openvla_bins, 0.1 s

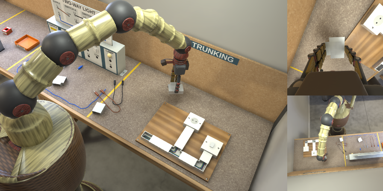R 174 -58 1435, -2 64 77, 4 77 -64, 64. Base. Camera 1176, 3 -65 -76

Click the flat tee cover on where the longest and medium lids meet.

127 144 114 128 134 136 107 128 128 128
